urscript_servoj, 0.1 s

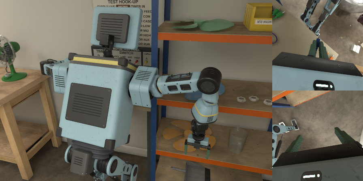R joints 50 115 -97 125 -126 19 -146, 104 -545 713, 0 -1 -100, 0 -100 1, 110. L joints 111 70 -89 110 126 -97 -104, 348 302 911, -55 -38 -74, -58 81 1, 11. Torso joints 380. Base. Camera -915 -597 1611, 83 34 -44, 37 -93 -3
servoj([0.8702, 2.0158, -1.6873, 2.1824, -2.1948, 0.3250, -2.5517]) # right
rq_move(0) # right
servoj([1.9409, 1.2264, -1.5470, 1.9198, 2.2021, -1.6884, -1.8084]) # left
rq_move(230) # left
set_torso([0.380])
set_base([0.000, 0.000, 0.0000])

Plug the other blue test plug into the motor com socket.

servoj([0.8692, 2.0184, -1.6856, 2.1843, -2.1931, 0.3242, -2.5530]) # right
servoj([1.9449, 1.2856, -1.5390, 1.9457, 2.2402, -1.4553, -1.5367]) # left
rq_move(255) # left
set_base([0.000, 0.000, -0.0001])
